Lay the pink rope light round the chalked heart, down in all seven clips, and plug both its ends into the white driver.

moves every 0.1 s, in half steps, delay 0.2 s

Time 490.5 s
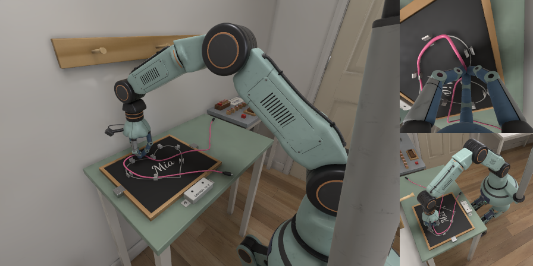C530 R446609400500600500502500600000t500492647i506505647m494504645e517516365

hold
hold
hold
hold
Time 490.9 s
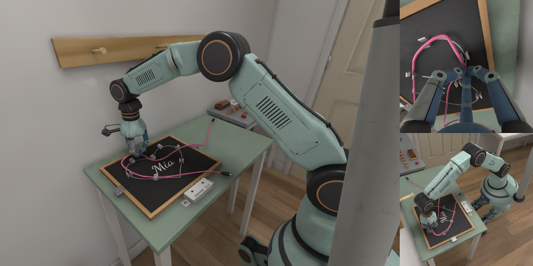C530 R444609401500600500500500600000t500492647i506505647m494504645e516517365

R497502499510500489500
R496502498519502478500
R493504497524504475500
R494504499524504475500
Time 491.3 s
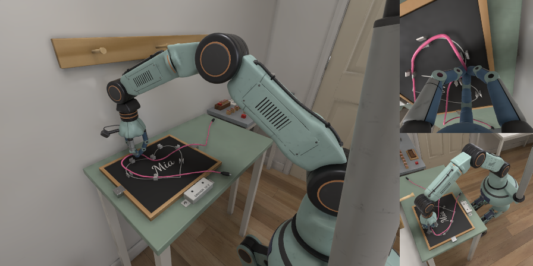C530 R444609401510599509500491600000t500492647i506505647m494504645e513519364

R494504499523504473500
R496504498525504472500
R496504498526504474500
R496502498522504476500
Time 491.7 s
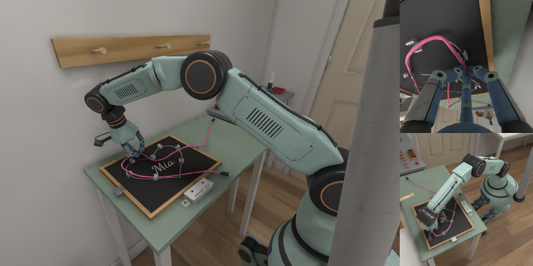C530 R444610401530592525500474596000t500492647i506505647m494504645e505529360

R497502499515502486500
hold
hold
hold
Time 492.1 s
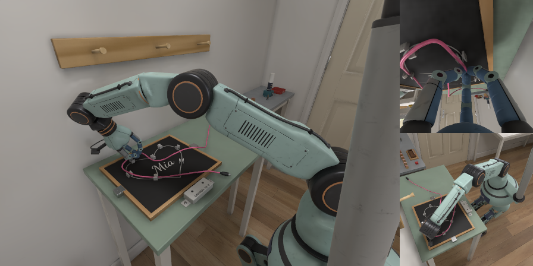C530 R444610401538587532499465594000t500492647i506505647m494504645e500536357

hold
hold
R503502505504498495500
R505504508509494492500
R505510508511492491500
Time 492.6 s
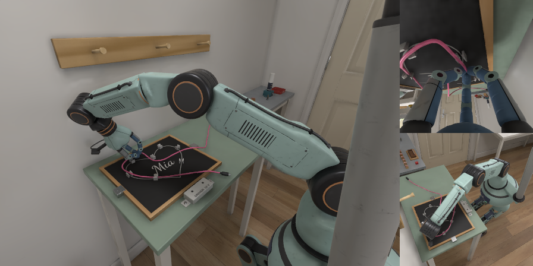C530 R444610401539586533499465594000t500492647i506505647m495504645e500537357

R505512508511492491500
R503514505509494492500
R501512502507496496500
R502510499
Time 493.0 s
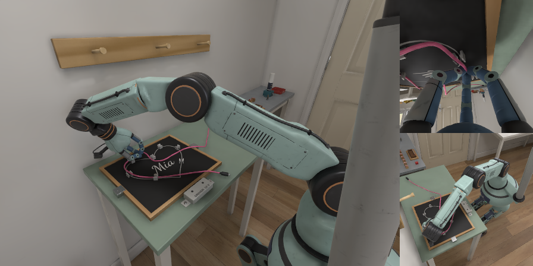C530 R445612403543580542491458590000t500492647i506505647m495504645e498539356

R501508497
Rt500526483
hold
R500504500
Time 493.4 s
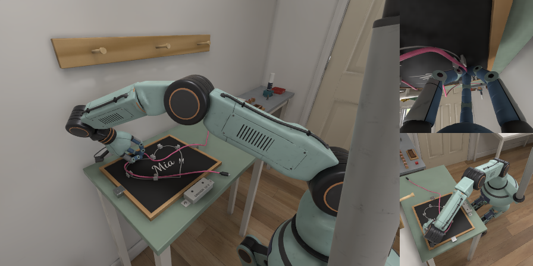C530 R445614403543579543490456589000t500492647i506506647m495504645e498539355

hold
Rt500525483i469480472m525485477
R500502500t500517489i477485481m517489485
R500498500t500500496i496496493m501499496
R501496502495500503500t500489500i510504499m489506501
R502496503489500509500t500487501i512506500m487508503
R505494504483500518500t500487502i513506501m484509505
R505496504478500524500t500491501i507503501m493504502
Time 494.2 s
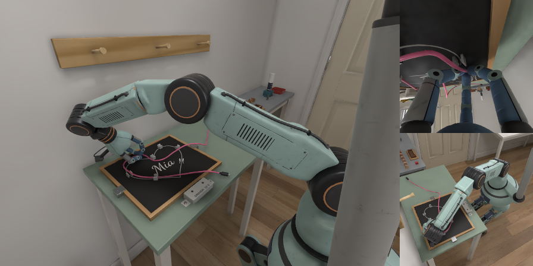C530 R445613403539583539492461592018t500483646i515509646m486509646e499537356

R504498502473500525500t500493501i502501500
R502500503471502526500m501499500
R503498505473502527500
R505494504473500527500
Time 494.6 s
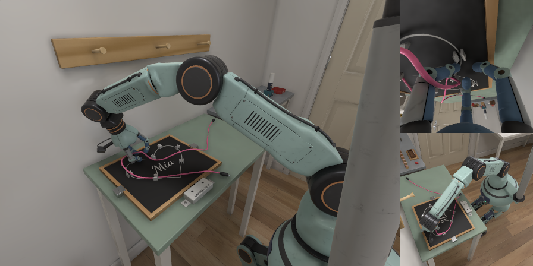C530 R445613403522595522498478598029t500476646i519511646m481511647e507527361

R505490504473500527500t500502500
R502486503474504526500t500503500
R488482493483516518500t500503500
R474482481493526507500t500502500
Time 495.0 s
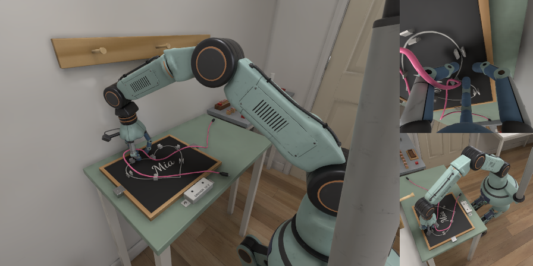C530 R446611404504600505501495600028t500477647i519511646m482510647e515518365

R465488475497532502500
R466496477498532504500t500501500
R480500487499520503500
R494500494
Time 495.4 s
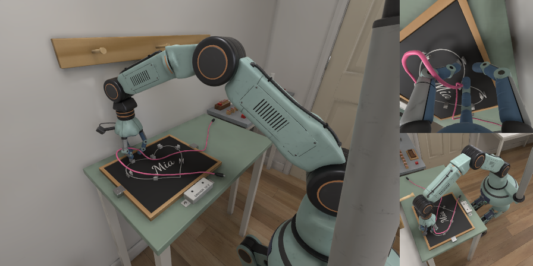C530 R439608399500600500524500597027t500479647i519511646m482510647e513520365

hold
hold
R509496496488500503500t500494500i504502500m495503500
R518490491474500505500t500482500i515508500m485509500
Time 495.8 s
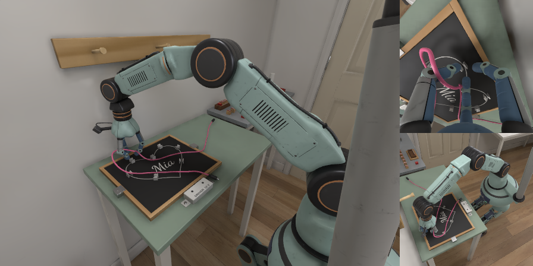C530 R438608398500600500526500597026t500479647i519511646m482510647e513520364

R521484491471500507500t500479500i518510500m482511500
R519478492471500507500
R516472492473500506500
R513468494476500506500i503502500
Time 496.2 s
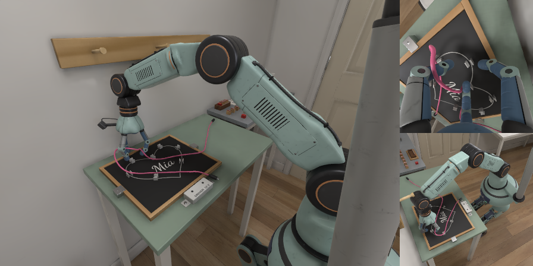C530 R442605396495598481525519595063t500460647i534519647m466520647e517518368

R514468496478502507500
R514466496480500506500
R515464497483500504500
R515462497487500502500
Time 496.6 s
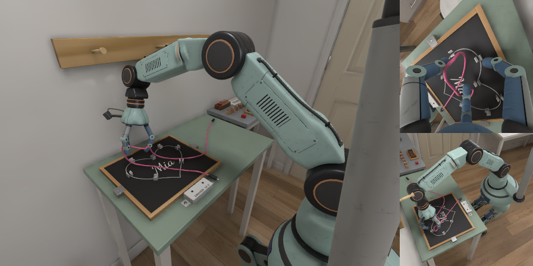C530 R445598394491593465523536590069t500457647i537521646m463522647e520516371

R517458496491500501500
R517456494
R518454495
R519452497501500502500
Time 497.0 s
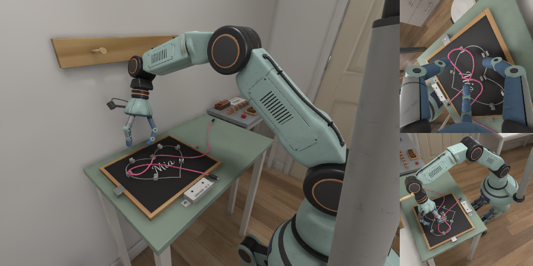C530 R449589393489591459523542588069t500457647i537521646m463522647e524513371

R526452500506502506500
R534450504514504510500
R543452508520504513500
R544454509523504516500
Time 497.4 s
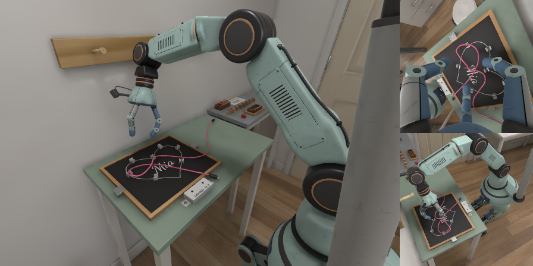C530 R455577393483593466522537590069t500457647i537521646m463522647e532504366

R528472506514502510500
hold
R498502501502500499500
hold
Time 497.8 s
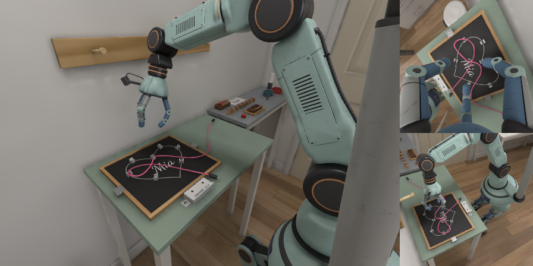C530 R460572394477594474521531593069t500457647i537521646m463522647e541495360

hold
R535514520519474507500t500506500i495497500m505497500
R571530542538448514500t500512500i490494500m511493500
R588534550545438514500t500512500i490494500
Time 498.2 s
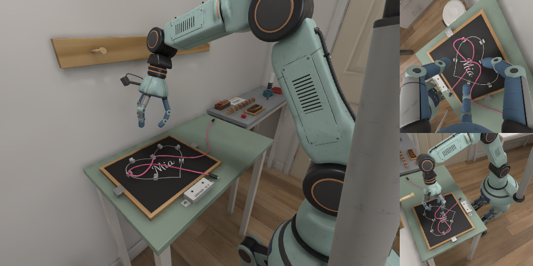C530 R465574398477595481508522597065t500460647i535520647m465521647e543494359

R584534548546438508500t500513500i490494500m511493500
R578534547547436503500t500504499i496498499m505497498
R578534547547434498500t500514495i483490493m518490492
R578534547543436493500t500503500i496498500m503498500
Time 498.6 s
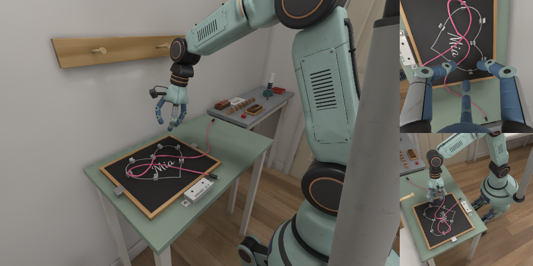C530 R481581408475597500468491594040t500473647i525514646m476514647e554488353

R579538549541434490500
R573542550534432483500t500503499i495498499m504498499
R569548551525430476500t500518492i479488489m521488488
R563558552512430471500t500499501i501501501m498501501
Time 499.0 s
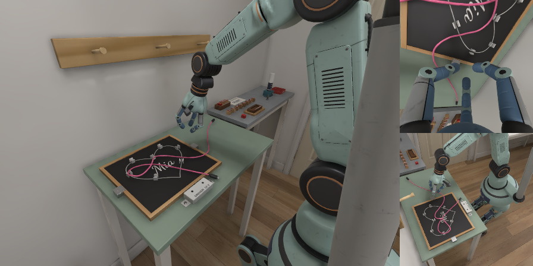C530 R497589419477596518427471561028t500477646i519511645m481511646e559486351

R558564553500430467500
R552568554489430469500t500488505
R546568549483434473500
R527542530489458483500
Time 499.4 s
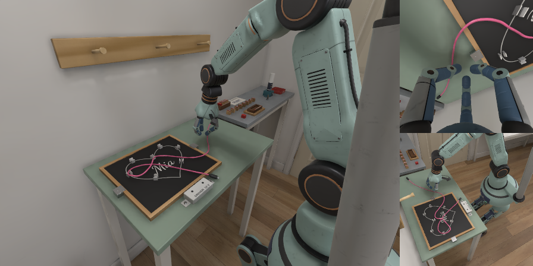C530 R512605431493599509401492508029t500477647i519511646m481511646e553492363

R509514511497484495500
R502500499
Ri501500500
R500502500t500501500i500499500m501500500
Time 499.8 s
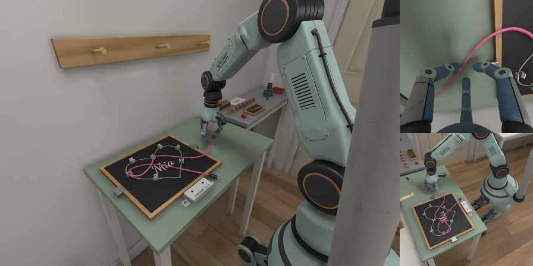C530 R514608434496600505400497496031t500476647i520512646m480512647e550496370

R501516497495496496500t500509497i490494496m510494496
R501532494491492494500t500503500i497498500m503499500
R501536497492492495500t500511495i486492493m514492493
R501534497t500498501i502502501m498501501
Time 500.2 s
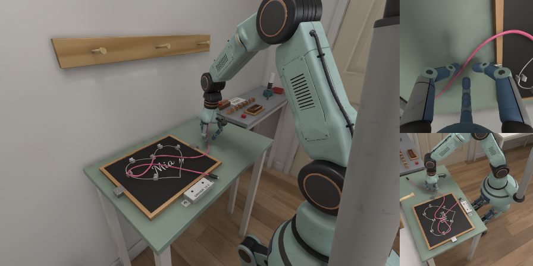C530 R514612433499600502400499493019t500481645i515508645m485509645e548498372

R502528499i503502502m496502502
R502520499i507504504m493504504
R500510500
Rt500499501
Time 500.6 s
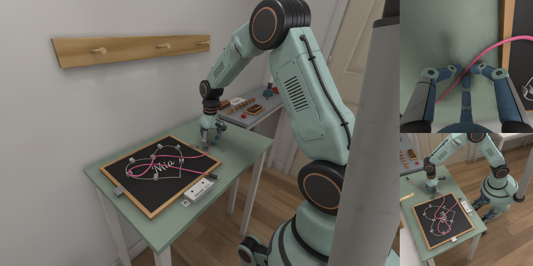C530 R515618433499600500400499491022t500480646i516509646m484509646e547500375

R500504500499500498500i502501501m498501501
Rm497502501
Rt500498501i502501501
Rt500504501i497498501m502499501
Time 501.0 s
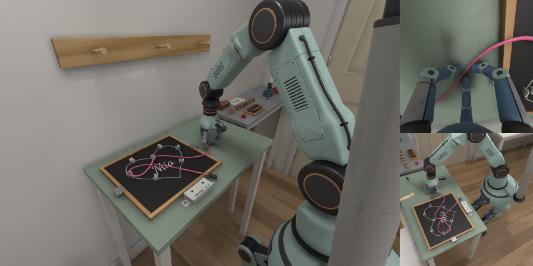C530 R515618433500600500400500491022t500481646i516510646m484510646e546501376

R500506500
Rt500505500i496498500m503498501
Rt500506500i495497500m504497500
Rt500506500i495497500m504497500
Rt500505500i496497500m504498500
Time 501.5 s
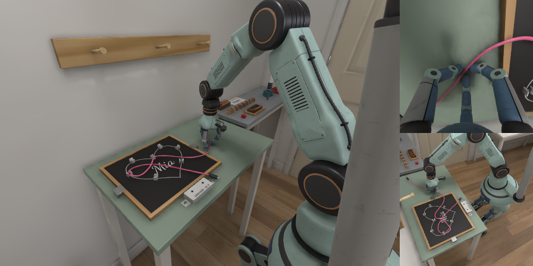C530 R515617433500600500400500491016t500484647i514508647m486508647e546501376

Rt500506500i495497500m504498500
Rt500506500i495497500m504498500
Rt500507499i495496499m505497500
Rt500508499i494496499m506497499
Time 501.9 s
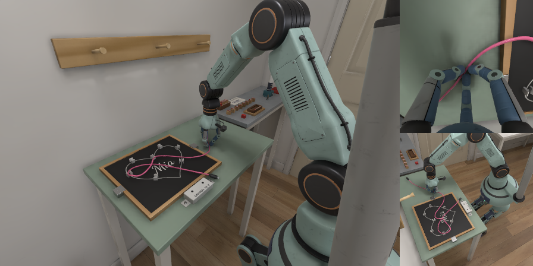C530 R515617433500600500400500491007t500490648i510506648m489506647e547501375

Rt500509498i497498498m507496498
Rt500509496i490494495m509495495
Rt500519489i478486485m522487485
R499512498t500527482i468480474m531481474
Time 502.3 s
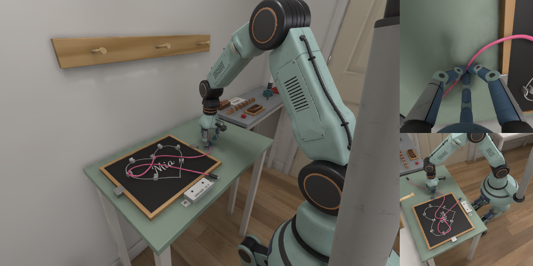C530 R515617433500600500400500491004t500492649i510507648m491506648e547500375

Rt500529480i465479470m534480471
hold
R500500500500500500500
R500486500
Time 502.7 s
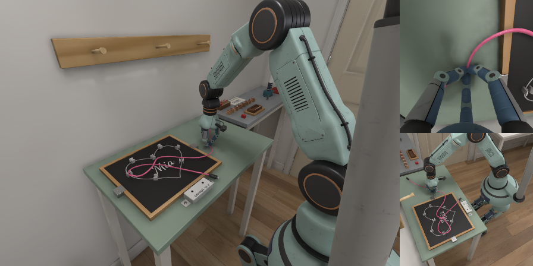C530 R515617433500600500400500491001t500494648i509506648m492504647e547501375

R500472500
R500466500
R498476501
hold
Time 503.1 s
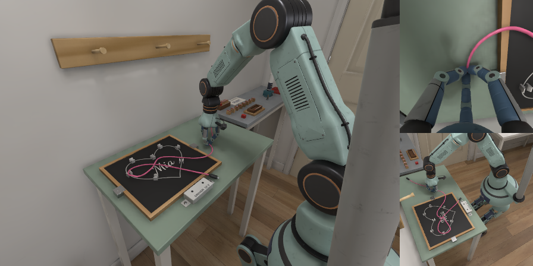C530 R515612433500600500400500491001t500494648i508506648m492504647e548499373

R500498500
hold
hold
hold
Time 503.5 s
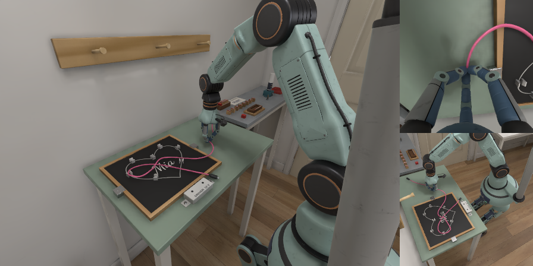C530 R515611433500600500400500491001t500494648i508506648m492504647e548498373

R504468488497516499500
R510436475496534501500
R513422468496540501500
R511424466496542501500
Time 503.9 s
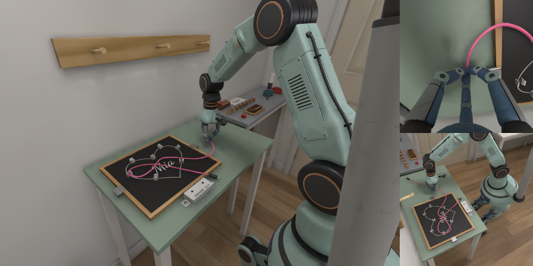C530 R515607431500600499400500499001t500494648i508506648m492504647e551495369

R511424469496542501500
R511424469496540501500
R511422469496538501500
R511424469496540501500
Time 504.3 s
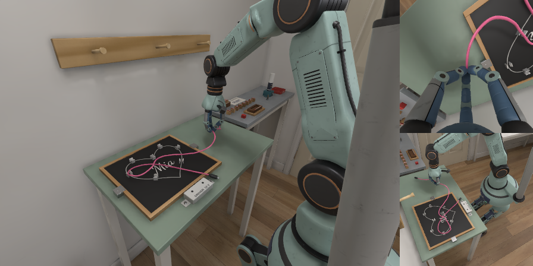C530 R518588423498600496406499534001t500494648i508506648m492504647e557488358

R509424470494542499500
R505430475494544499500
R498444487492548498500
R489464502486550497500
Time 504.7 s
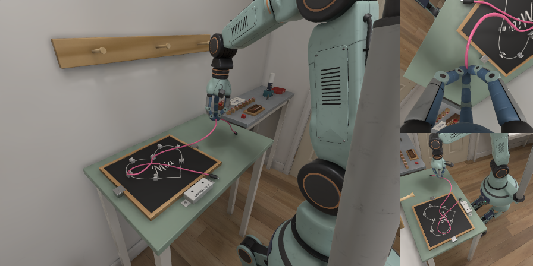C530 R520573417496600494418500558001t500494648i508506648m492504647e563485348

R480486520482550495500
R473504532481550493500
R467520541481548493500
R462532548480548491500
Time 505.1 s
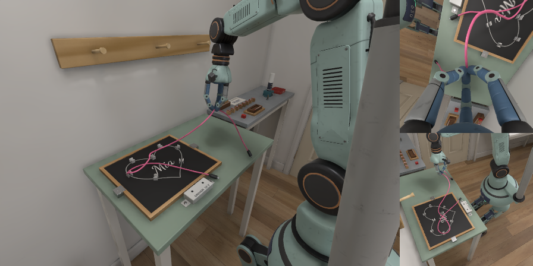C530 R516567419495599484449511585001t500494648i508506648m492504647e559487355

R463542553482548490500
R463548553483546492500
R467552548484542494500
R471558543486538493500
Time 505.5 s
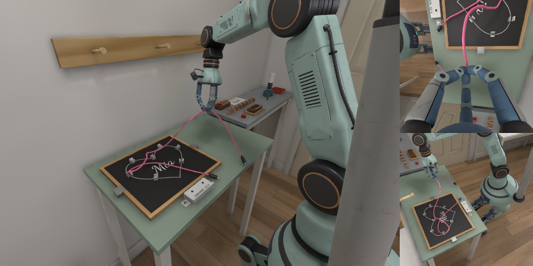C530 R508575429493596472483526595000t500494648i508506648m492504647e551497373

R475560538487532494500
R479562533490526495500
R483562528491524497500
R485560524492522498500i467480471
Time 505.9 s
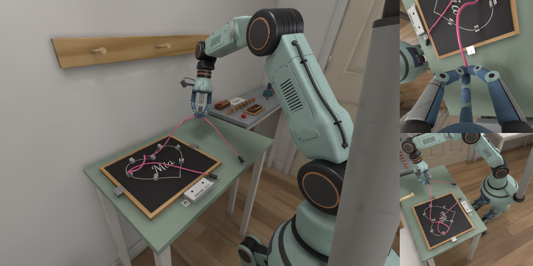C530 R502587438490593464508537593000t500494648i508506648m492504647e545509386

R485560524492520498500
R486560523493518497500
R485562521493520497500
R485562521494520499500
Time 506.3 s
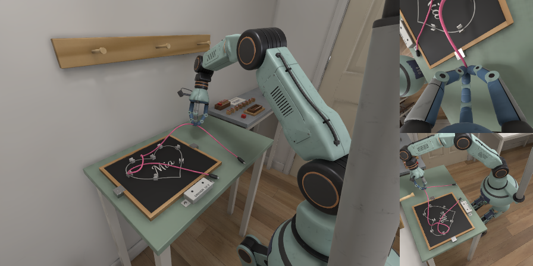C530 R499600443486590460522543588000t500494648i508506648m492504647e543519394

R486560523494518499500
R488556522494518499500
R493536514497512499500
hold
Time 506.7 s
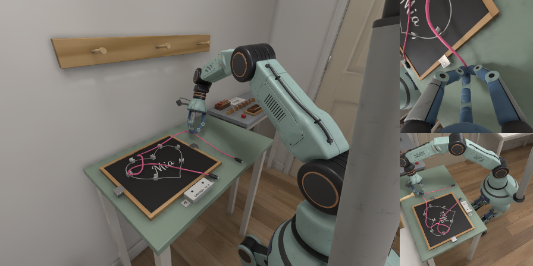C530 R496613448482589457535546581000t500494648i508506648m492504647e541530401

hold
hold
R498468482495512508500
R496436464490522514500
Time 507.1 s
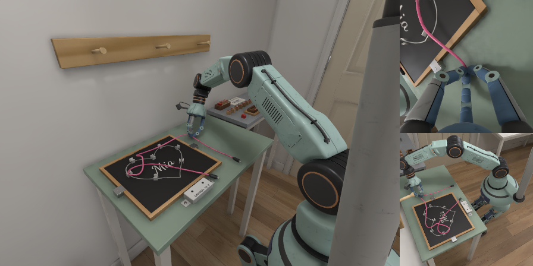C530 R495615449481588458537547581000t500494648i508506648m492504647e541531402

R498422456489526517500
R497426459489526517500
R497424459489526517500
R496424457488526515500
